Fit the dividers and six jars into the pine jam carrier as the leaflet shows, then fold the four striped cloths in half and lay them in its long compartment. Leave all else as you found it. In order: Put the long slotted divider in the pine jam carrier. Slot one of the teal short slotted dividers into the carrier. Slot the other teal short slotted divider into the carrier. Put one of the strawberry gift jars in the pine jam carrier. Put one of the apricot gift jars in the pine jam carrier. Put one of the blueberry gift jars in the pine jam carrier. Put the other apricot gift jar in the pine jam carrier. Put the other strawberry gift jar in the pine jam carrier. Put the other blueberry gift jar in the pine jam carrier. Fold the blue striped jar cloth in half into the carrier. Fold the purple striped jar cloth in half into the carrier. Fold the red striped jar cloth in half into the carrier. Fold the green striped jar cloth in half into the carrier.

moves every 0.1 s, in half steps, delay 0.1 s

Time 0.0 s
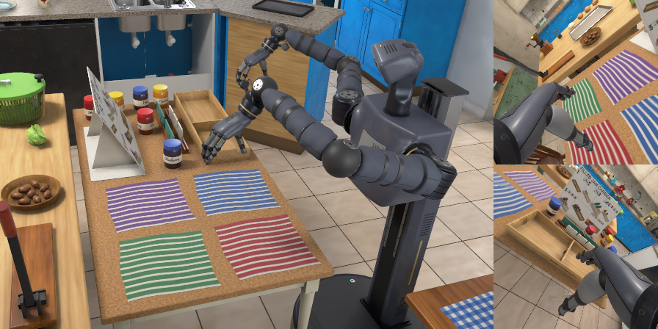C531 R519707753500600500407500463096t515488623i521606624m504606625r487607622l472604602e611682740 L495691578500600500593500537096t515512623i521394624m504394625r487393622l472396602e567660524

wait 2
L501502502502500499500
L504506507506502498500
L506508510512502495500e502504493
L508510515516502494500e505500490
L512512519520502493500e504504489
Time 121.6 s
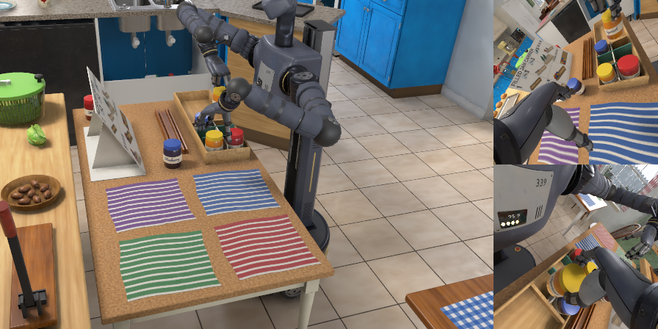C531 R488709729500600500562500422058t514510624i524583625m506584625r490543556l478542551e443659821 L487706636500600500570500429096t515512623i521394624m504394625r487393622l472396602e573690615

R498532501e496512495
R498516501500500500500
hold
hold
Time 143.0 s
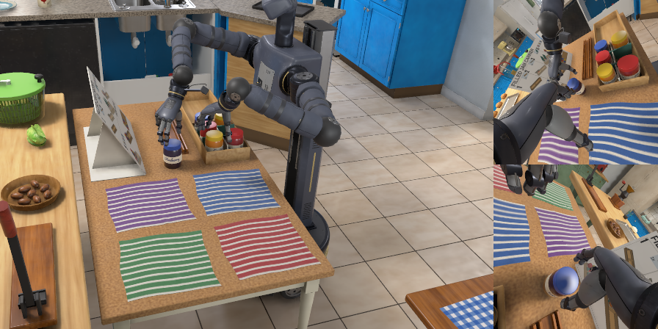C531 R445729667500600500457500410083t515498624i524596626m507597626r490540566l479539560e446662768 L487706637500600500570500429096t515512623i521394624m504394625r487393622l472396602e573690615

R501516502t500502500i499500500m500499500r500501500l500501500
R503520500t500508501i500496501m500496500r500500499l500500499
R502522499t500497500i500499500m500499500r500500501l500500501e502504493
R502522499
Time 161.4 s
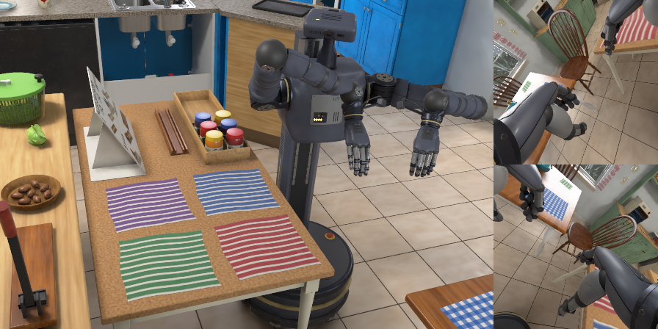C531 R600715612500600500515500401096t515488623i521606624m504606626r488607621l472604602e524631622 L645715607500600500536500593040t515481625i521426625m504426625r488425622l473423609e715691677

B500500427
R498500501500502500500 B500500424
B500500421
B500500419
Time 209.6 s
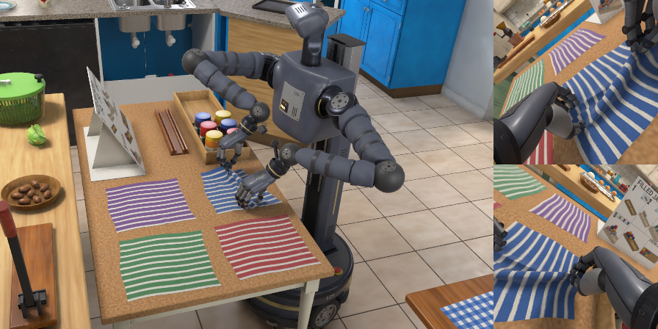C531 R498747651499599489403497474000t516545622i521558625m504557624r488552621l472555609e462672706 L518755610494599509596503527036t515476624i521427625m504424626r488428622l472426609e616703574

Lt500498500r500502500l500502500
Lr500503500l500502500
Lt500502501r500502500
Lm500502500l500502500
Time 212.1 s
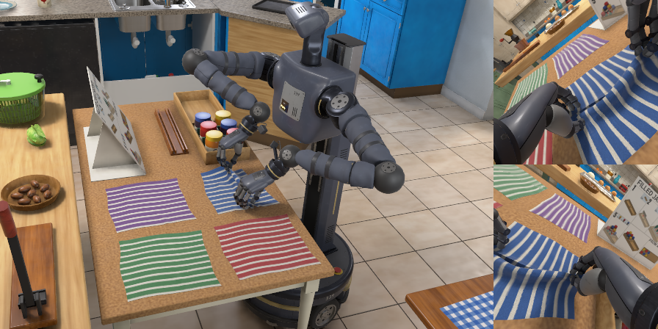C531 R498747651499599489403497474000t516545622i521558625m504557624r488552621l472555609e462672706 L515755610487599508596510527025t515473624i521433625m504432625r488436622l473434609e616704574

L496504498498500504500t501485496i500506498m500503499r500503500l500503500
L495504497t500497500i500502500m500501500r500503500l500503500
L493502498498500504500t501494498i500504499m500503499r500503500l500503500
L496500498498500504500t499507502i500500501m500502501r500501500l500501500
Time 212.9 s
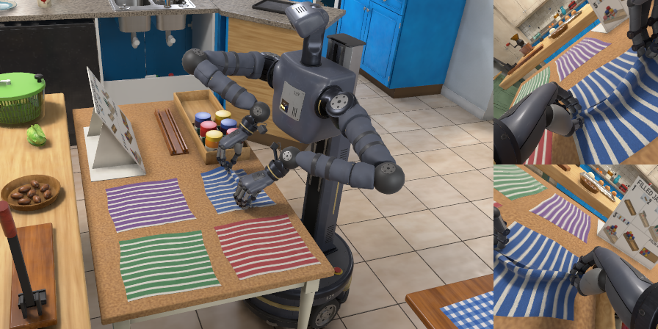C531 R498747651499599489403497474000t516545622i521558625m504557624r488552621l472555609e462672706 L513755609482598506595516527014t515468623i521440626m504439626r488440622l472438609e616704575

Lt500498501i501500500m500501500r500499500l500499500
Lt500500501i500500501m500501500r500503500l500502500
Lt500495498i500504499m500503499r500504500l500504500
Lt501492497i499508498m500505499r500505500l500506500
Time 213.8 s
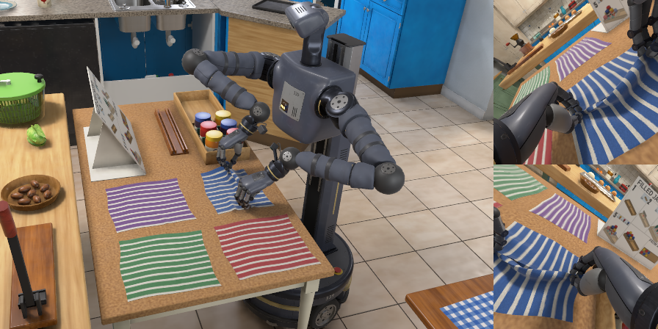C531 R498747651500599489403497474000t516545622i521558625m504557624r488552621l472555609e462672706 L513755609482598506595515527000t516460622i521446625m504445624r488448622l472446609e616704575

Li499510497r500502500l500502500
L501496502m500504498
L501494502t501486494i499510496m500504498
L501492502i499511496l501501500
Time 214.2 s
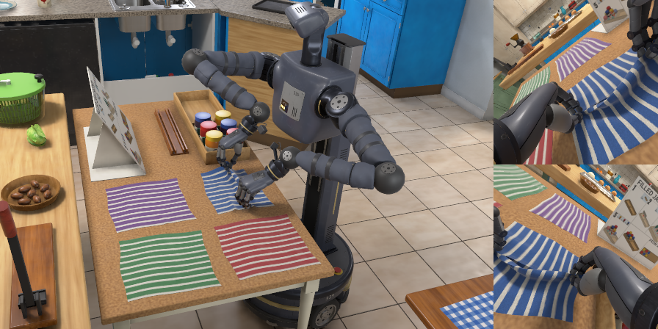C531 R498747651500599489403497474000t516545622i521558625m504557624r488552621l472555609e462672706 L513755609482598506595515527000t516460622i521446625m504446624r488450622l472448609e616704575

L501490502m500504499
L501488502t501486495
L501486502r500501500l500501500
L501482502t501485495m501503499
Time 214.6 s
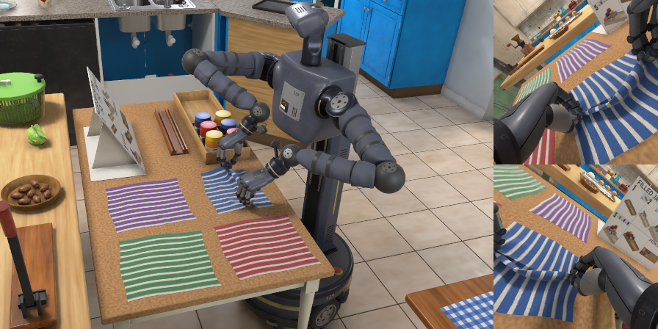C531 R498747651500599489403497474000t516545622i521558625m504557624r488552621l472555609e462672706 L513752609482598506595515527000t516459623i521446625m504448624r488451622l473449609e617704575

L503480500i499512495m501504498r500502500l500501500
L503480500t501485494l500501500
L504480502
R500498500 L501482502
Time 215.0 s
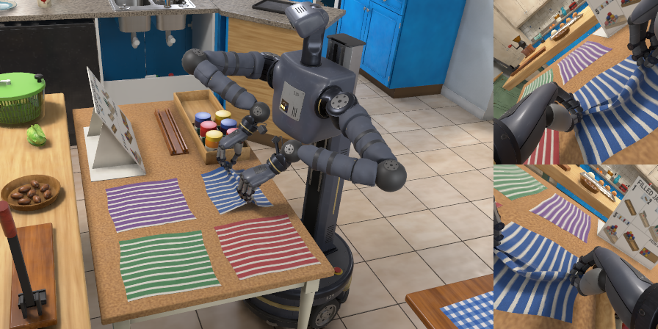C531 R498747651500599489403497474000t516545622i521558625m504557624r488552621l472555609e462672706 L514748609482598506595515527000t516459623i522447625m504448624r488453622l472450609e617702575

R500494500 L500486500
R500488500500498500500 L500486500502500499500
R500482500 L500482500502500496500
R501474502502496499500 L499474498
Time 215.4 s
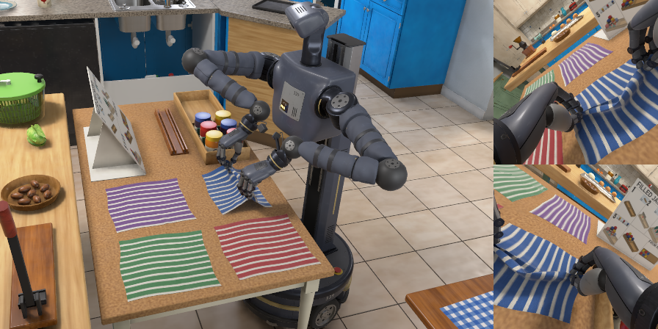C531 R498745651500599489404497473000t516545622i521558625m504557624r488552621l472555609e462671706 L514745609483598506595515527000t516459623i522447625m505448624r488453622l472451609e617701574

R501466502502496499500 L499466498500500494500
R500460500500494500500 L499460498502498493500
R500460500502494499500 L497458500500500494500
R500460500502496499500e500472516 L499460498500500494500
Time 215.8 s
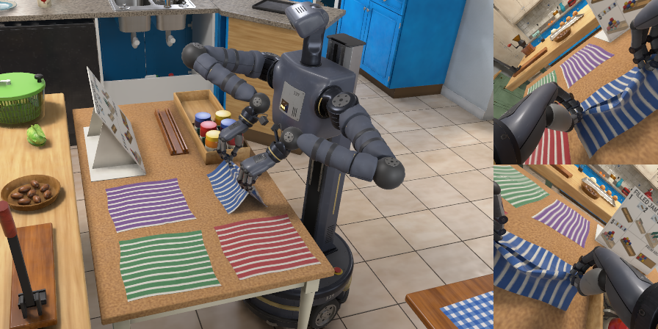C531 R499738651500599490405497470000t516545622i521558625m504557624r488552621l472555609e462667709 L514737609487599507595511528000t516458623i522447625m505448624r488453622l472451609e615699574

R500460500502496499500e503470516 L499460498502500493500
R500460500500494500500 L499460498502500493500e483484493
R500460500502494499500 L499460498500500494500
R500460500502494499500 L499460498500500494500
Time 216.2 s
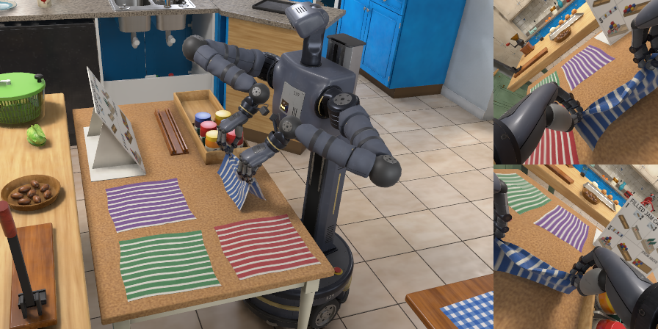C531 R499729651501600490406498466000t516545622i521558625m504557624r488552621l472555609e462661713 L514729609491599508596506528000t516458623i522447625m505448624r488453622l472451609e612697572

R500460500502496499500 L499460498502500493500
R500462500500496500500 L499462498500500494500
R500470500500496500500 L497470500500500494500
R500480500 L497478500
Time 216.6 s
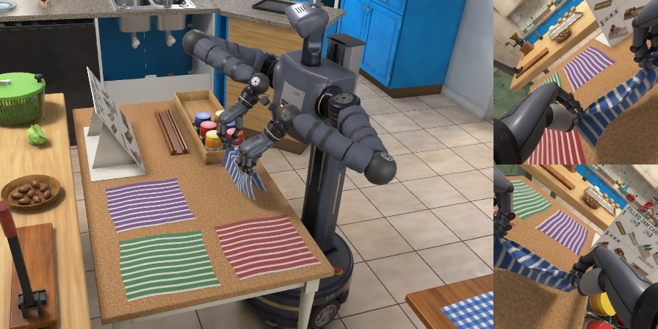C531 R499721651502600491407499463000t516545622i521558625m504557624r488552621l472555609e462657716 L514721608496600508596502528000t516458623i522447625m505448624r488453622l472451609e608694571

R500486500502498499500 L500486500
R500492500 L502492499
hold
hold
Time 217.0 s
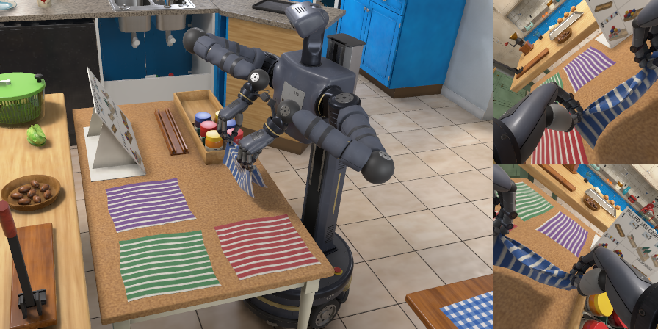C531 R499718651503600492408500462000t516545622i521558625m504557624r488552621l472555609e462656718 L514718608497600508596501528000t516458623i522447625m505448624r488453622l472451609e606693571

hold
hold
hold
R503500503
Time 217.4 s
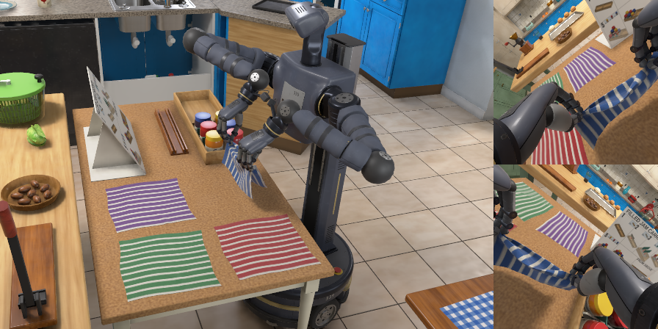C531 R499718651503600492408500462000t516545622i521558625m504557624r488552621l472555609e462656718 L514718608497600508596501528000t516458623i522447625m505448624r488453622l472451609e606693571

hold
hold
hold
hold
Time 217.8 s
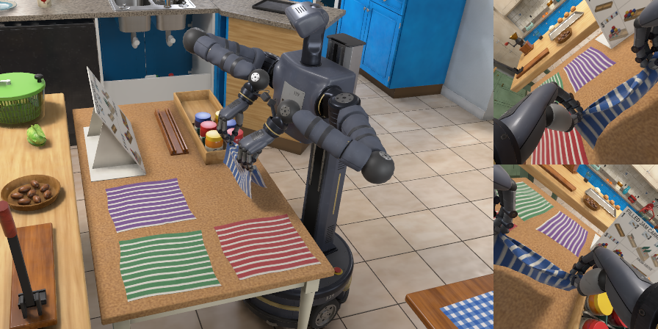C531 R499718651503600492408500462000t516545622i521558625m504557624r488552621l472555609e462656718 L514718608497600508596501528000t516458623i522447625m505448624r488453622l472451609e606693571

hold
hold
hold
R497496500 L497496500500498500500
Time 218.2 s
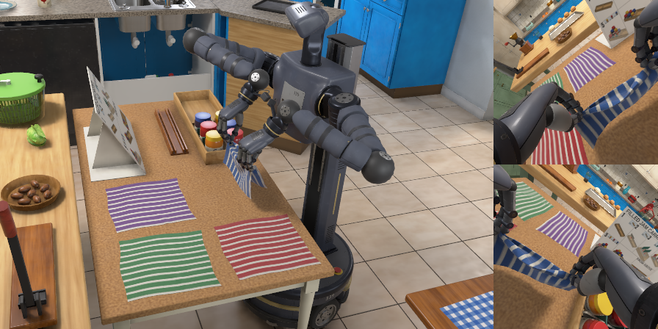C531 R499718651503600492408500462000t516545622i521558625m504557624r488552621l472555609e462656718 L514718608497600508596501528000t516458623i522447625m505448624r488453622l472451609e606693571

R495492497500498500500 L497492500
R489484496500494500500 L497484500500496500500
R485476495500492500500 L496476498500492500500
R479466492498490501500 L493466498500490500500
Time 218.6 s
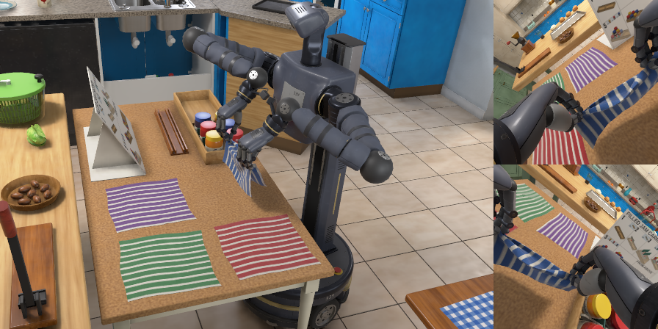C531 R497716650503600492409500459000t516545622i521558625m504557624r488552621l472555609e461655719 L513716608497600508595501531000t516458623i522447625m505448624r488453622l472451609e604693571

R477460489498490501500 L492460497500490500500
R474456488500488500500 L492458497500488500500
R474456488500488500500 L492458497499488498500
R475458490500488500500e500488527 L490456498499488498500
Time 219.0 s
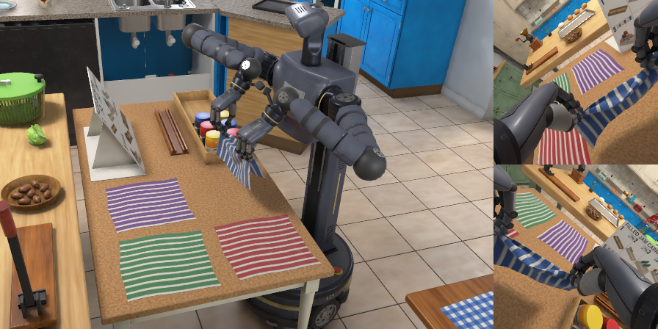C531 R492707648504600492412500452000t516545622i521558625m504557624r488552621l472555609e460654725 L512707607496600508592501539000t516458623i522447625m505448624r488453622l472451609e599690570

R475458490500488500500 L490456498500488500500
R479464489500490500500 L493464498500490500500e479478500
R482472492500492500500 L495472497500492500500
R489482494 L497482497500494500500
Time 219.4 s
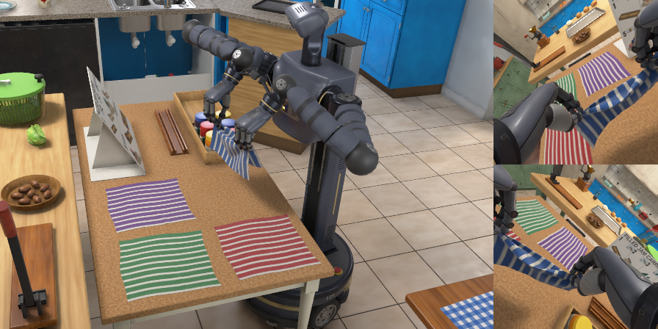C531 R487699646504600493416500445000t516545622i521558625m504556624r488552621l472555609e460652730 L510699607496600508589500546000t516458623i522447625m505448624r488453622l472451609e593686570

R495490497500498500500 L499490498
R497494500 L497494500
hold
hold
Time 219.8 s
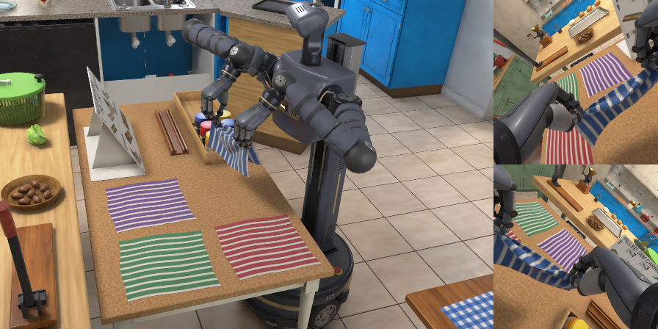C531 R486697645504600493417500444000t516545622i521558625m504556624r488552621l472555609e460651731 L509697606496600508588500548000t516458623i522447625m505448624r488453622l472451609e591685570

hold
hold
B500500495
B500500486
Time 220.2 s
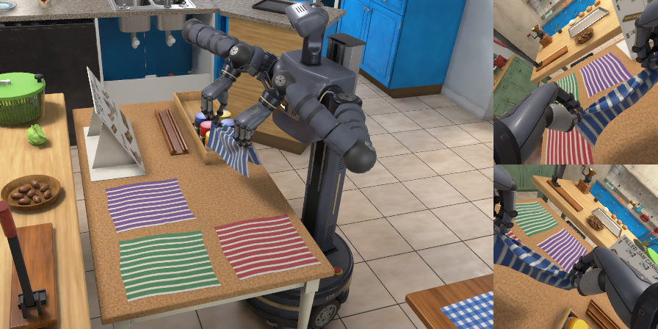C531 R486697645504600493417500444000t516545622i521558625m504556624r488552621l472555609e460651731 L509697606496600507588500547000t516458623i522447625m505448624r488453622l472451609e591685570

R500500500 B500500474
R498500501 B500500464
R497500503 B500500455
B500500446
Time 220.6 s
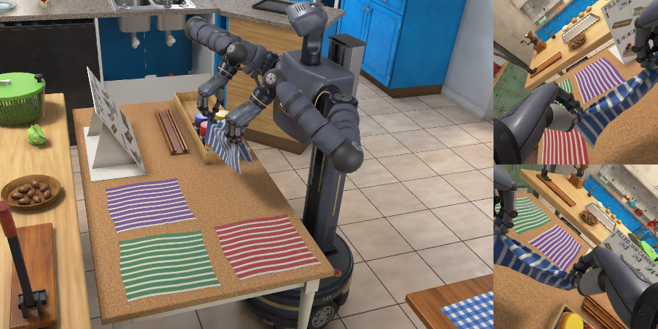C531 R481697653504600493413500451000t516545622i521558625m504556624r488552621l472555609e461651739 L501697612496600508592500540000t516458623i522447625m505448624r488453622l472451609e581685569

R500500503 L500500503 B500500439
B500500433
B500500428
L498500501 B500500423
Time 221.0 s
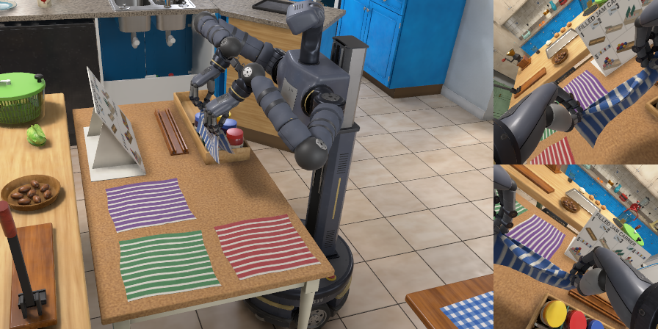C531 R472697672502600492405500468000t516545622i521558625m504556624r488552621l472555609e468651759 L484697629498600508598500522000t516458623i522447625m505448624r488453622l472451609e557685571

B500500420
B500500419
L501498502 B500500420
B500500421
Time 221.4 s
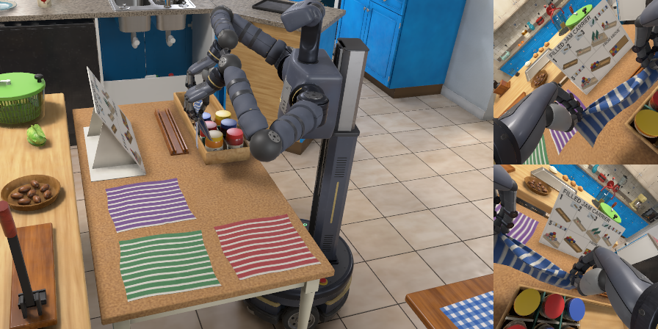C531 R466697698500600492400500491000t516545622i521558625m504556624r488552621l472555609e483651783 L467697653500600509600500498000t516458623i522447625m504448624r488453622l472451609e525685580

B500500423
Lt502485494 B500500427
B500500434
B500500441
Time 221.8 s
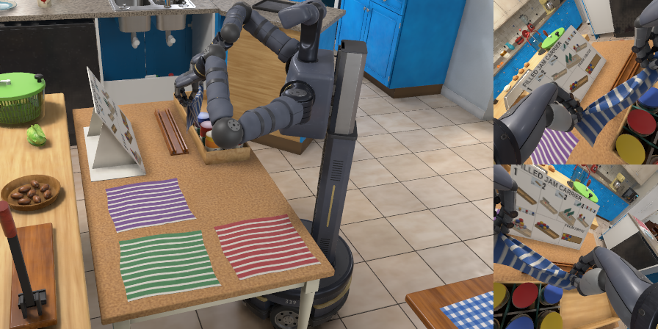C531 R466697724499600492401500514000t516545622i521558625m504556624r488552621l472555609e503651803 L458697680502600508597500476000t516458623i522447625m504448624r488453622l472451609e496685596

L500500497 B500500448
B500500456
B500500465
B500500476
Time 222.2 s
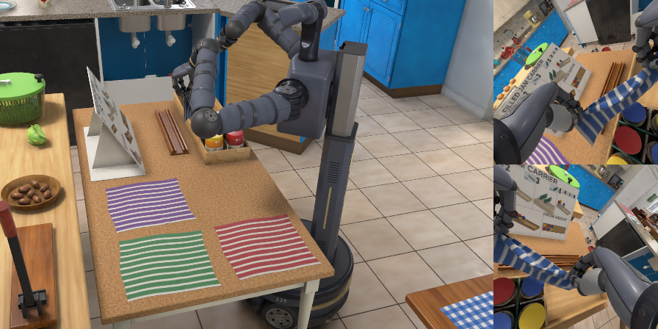C531 R470697740497600492404500529000t516545622i521558625m504556624r488552621l472555609e518651814 L455697698503600508592500462000t516458623i522447625m504448624r488453622l472451609e479685610

R500500497 L500500497 B500500486
L502500496
hold
hold
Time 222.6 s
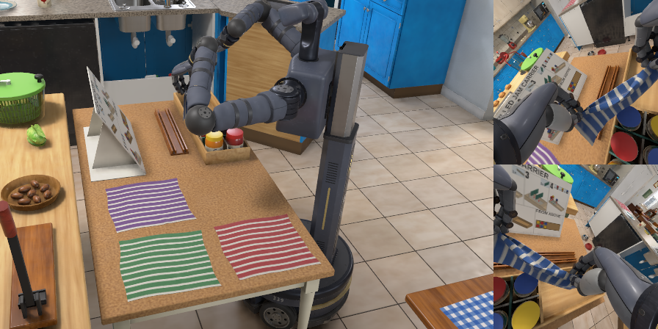C531 R471697744497600492405500532000t516545622i521558625m504556624r488552621l472555609e524651816 L454697702503600508591500458000t515458623i522447625m504448624r488453622l472451609e475685615

hold
R500500500
hold
hold
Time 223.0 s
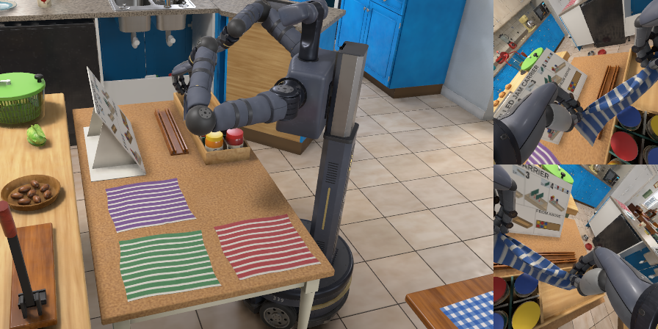C531 R471697744497600492405500532000t516545622i521558625m504556624r488552621l472555609e523651816 L454697702503600508591500459000t515458623i522447625m504448624r488453622l472451609e475685615

hold
hold
hold
R495500504500498500500 L500500503500498500500
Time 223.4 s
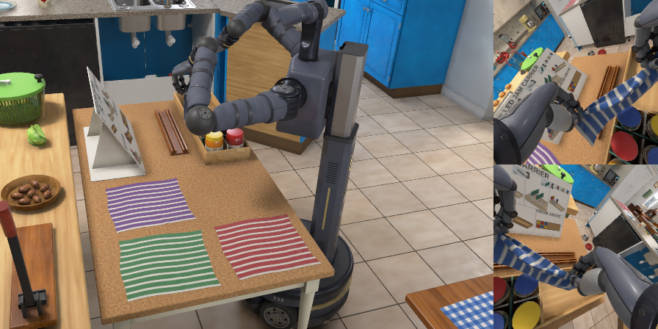C531 R471697743497600492405500532000t516545622i521558625m504556624r488552621l472555609e523651816 L454697701503600508591500459000t515458623i522447625m504448624r488453622l472451609e475685614

R491500508500496500500 L498500507500496500500
R482500519500492500500 L496500517500492500500
R474500528500488500500 L493500525500486500500
R462500539500482500500 L491502535500482500500
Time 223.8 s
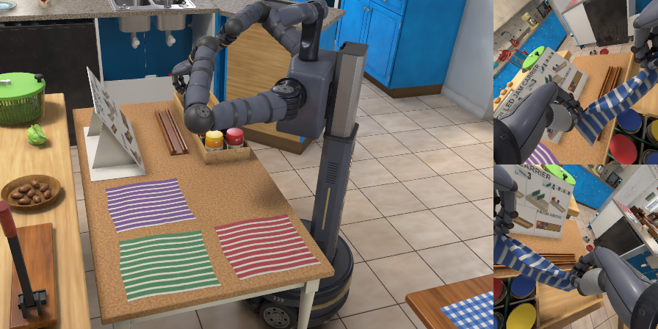C531 R468697746498600492404500528000t516545622i521558625m504556624r488552621l472555609e524653818 L454697704503600508593500463000t515458623i522447625m504448624r488453622l472451609e473684617

R453502544500478500500 L487502540500478500500
R450502546498476501500 L487502543500478500500
R450502546498476501500 L487502543498478501500e477478552
R452500545500478500500 L489502542498476501500e483464550
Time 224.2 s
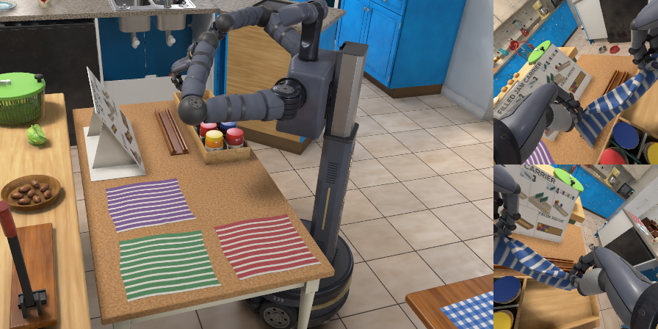C531 R458698755499600491401500512000t516545622i521558625m504556624r488552621l472555609e527659824 L451698712502600509597500478000t516458623i522447625m504448624r488453622l472451609e467683627

R452500545500478500500 L489500542501476502500e487460546
R452500545500476503500 L489502542501476502500e490458546
R452502545501476502500 L487502543500476500500e491460548
R452502548500476500500 L487502543500478500500e494462551
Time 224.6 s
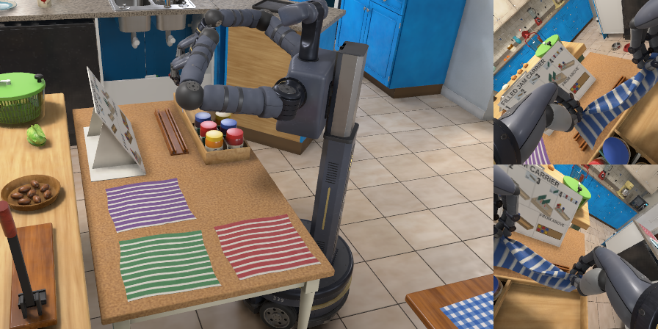C531 R448698765500600491400500494000t516545621i521558625m504556624r488552621l472555609e528665828 L448698721500600509600501496000t516458623i522447625m504448624r488453622l472451609e464674638

R452504545500476500500 L489504542500478500500e497462551
R455510542501478502500 L489508539500478500500e500462548
R458516537500480503500 L489514536500480500500e501466544
R465530530500484500500 L491528532501484502500e500480537
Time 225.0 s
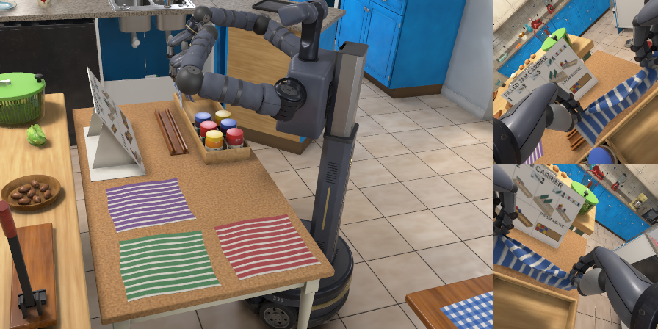C531 R438700775502600492403500477000t516545621i521558625m504556624r488552621l472555609e526669828 L446699730499600508599500512000t515458623i522447625m504448624r488453622l472451609e464666649

R473544524500488500500 L491542526501488502500e497500532
R476554518500490500500 L490556522500490500500e493516528
R479560516501492502500 L492562518500490500500
R481562514501492502500 L493564519500492500500
